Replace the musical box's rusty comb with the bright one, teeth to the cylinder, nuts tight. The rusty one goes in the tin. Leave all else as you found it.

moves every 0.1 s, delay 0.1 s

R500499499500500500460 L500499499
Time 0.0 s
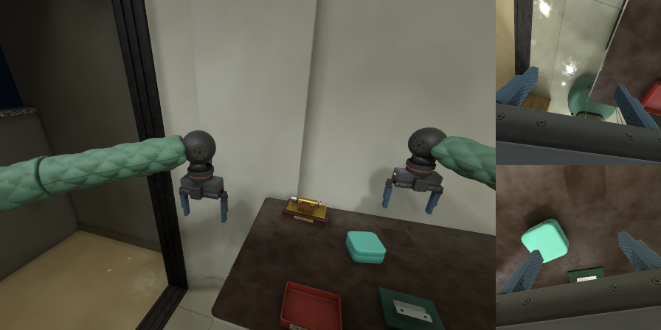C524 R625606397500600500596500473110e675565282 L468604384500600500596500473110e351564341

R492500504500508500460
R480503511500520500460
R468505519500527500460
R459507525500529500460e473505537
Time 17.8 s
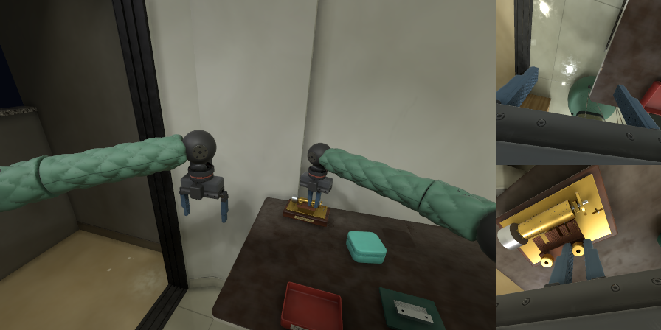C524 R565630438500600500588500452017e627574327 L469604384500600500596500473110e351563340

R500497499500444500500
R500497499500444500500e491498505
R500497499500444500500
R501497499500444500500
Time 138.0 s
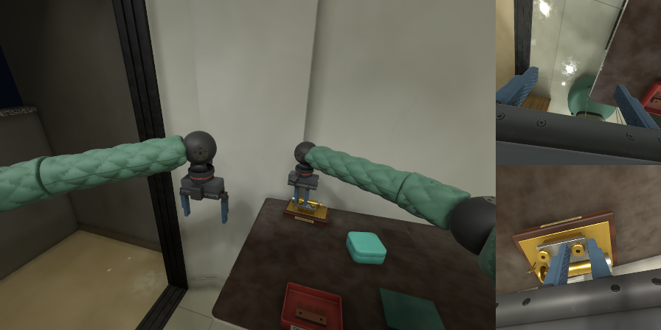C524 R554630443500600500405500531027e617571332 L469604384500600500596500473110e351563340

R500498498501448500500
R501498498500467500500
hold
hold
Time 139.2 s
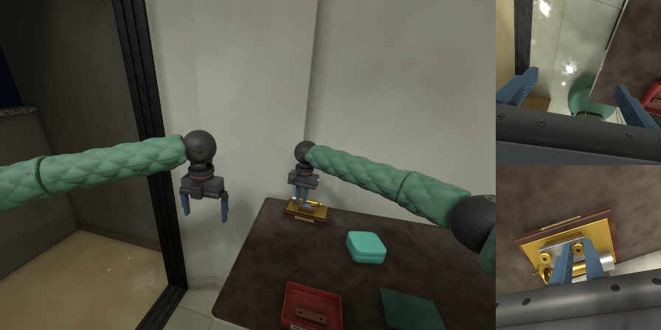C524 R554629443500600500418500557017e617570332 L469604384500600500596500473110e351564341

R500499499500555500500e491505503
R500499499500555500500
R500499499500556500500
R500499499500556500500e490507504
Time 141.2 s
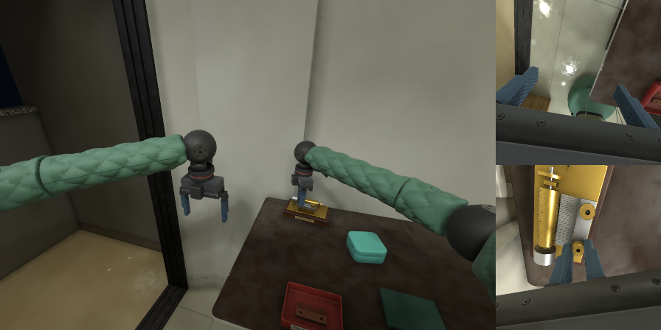C524 R554630443500600500492500400017e616576332 L469604384500600500596500473110e352563341

R501499499500552500500e490505504
R501499499501532500500
R501499499501511500500
hold
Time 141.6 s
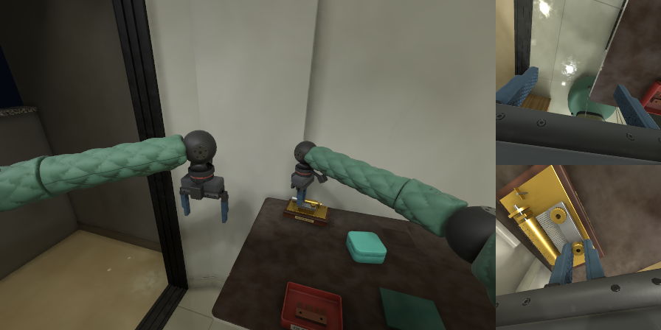C524 R554630443500600500437500422017e616577332 L469604384500600500596500473110e352563341

R501499499500500500500
R500499499500498500510
R500499499500487500500
R501499499500472500500
R501499499500459500500
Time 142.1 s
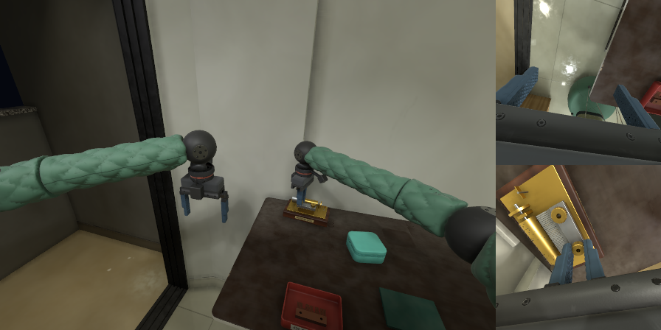C524 R554630443500600500443500418023e616577332 L469604384500600500596500473110e352564341

R500498498500449500500e492498503
R500497498500445500500
R501497499500443500500
R500499499500444501500e490500505
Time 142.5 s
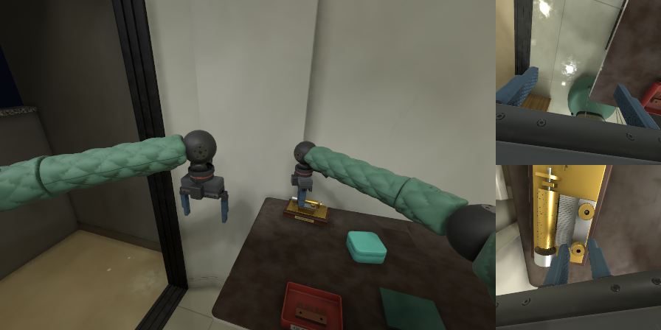C524 R554630443501600500511500401027e616575332 L469604384500600500596500473110e352563340

R500499499500444501500
R501498498500444500500
R501499498500445500500e490500505
R501498499500445500500
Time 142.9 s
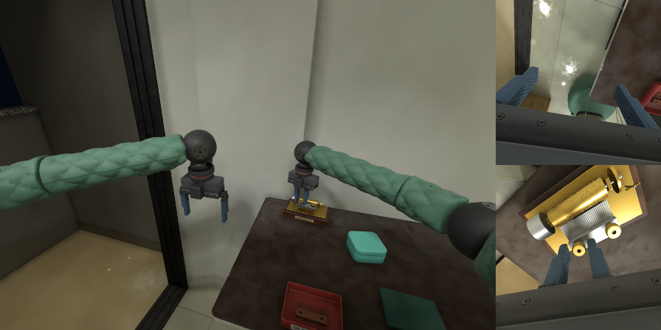C524 R554630443500600500582500442027e616574332 L469604384500600500596500473110e352563340

R501498499501444500500
R500498498500443500500e491502503
R500498498500444500500
R500498499500443500500e489498506
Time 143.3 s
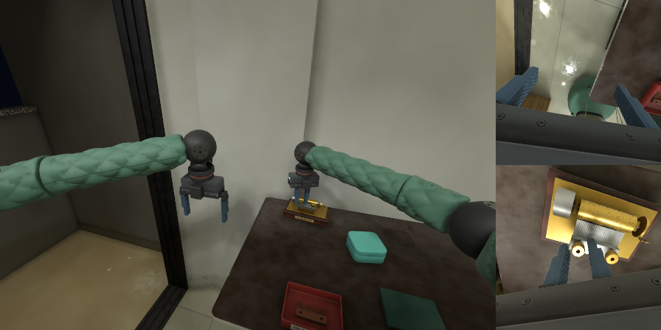C524 R554630443500600500598500520027e617574332 L469604384500600500596500473110e352563340

R501499499500444500500
R500497499500445500500
R500498499500445500500e490501504
R501499499500445501500
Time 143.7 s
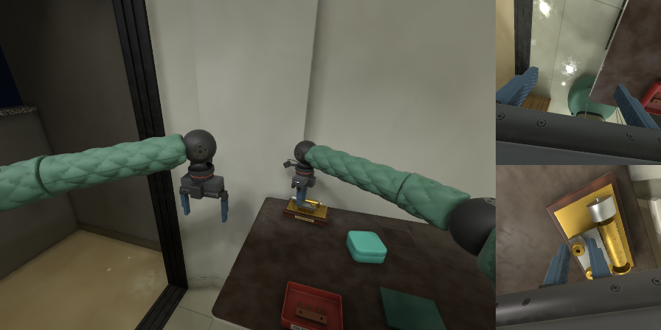C524 R554629443500600500549500587027e617572332 L469604384500600500596500473110e352563340

R501498499500443501500e490501505
R501499498500444500500
R500498498501445500500
R500498498501444500500e491501505
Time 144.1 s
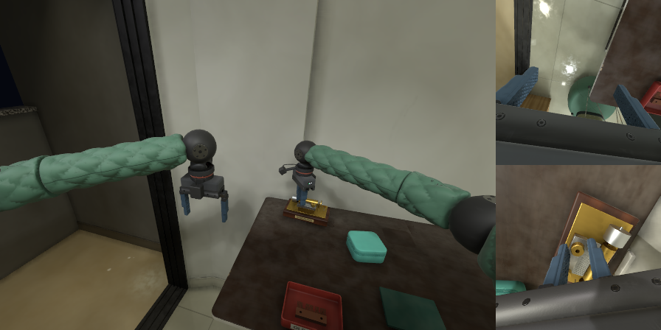C524 R554629443500600500469500595027e617571332 L469604384500600500596500473110e352563341

R501498499500445500500
R500498499500443500500
R500499498500444500500e491504503
R501498498500445500500
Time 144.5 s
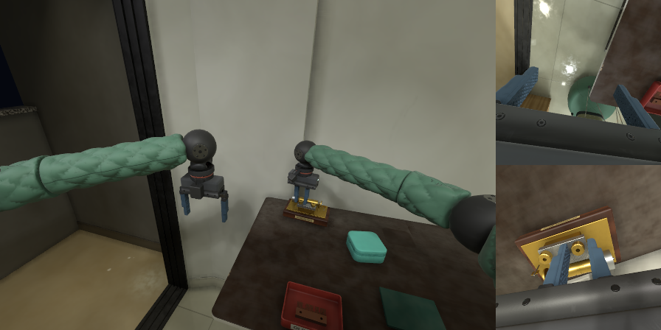C524 R554629443500600500408500540027e617571332 L469604384500600500596500473110e352563341

R501498499500448500500e491500503
R500500499500468501500
R500498499
R501498499501498500500
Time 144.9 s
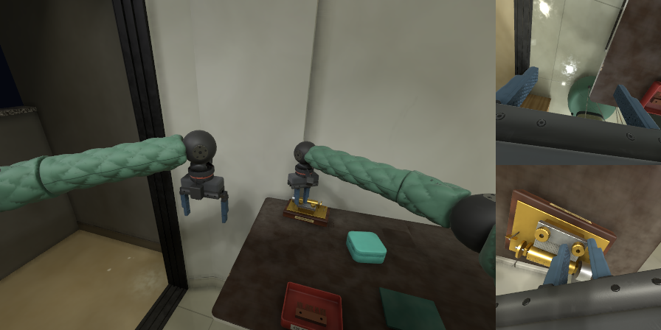C524 R554630443500600500404500473027e617570332 L469604384500600500596500473110e352563340

hold
hold
R500498498500514500484
R500498498500529500500
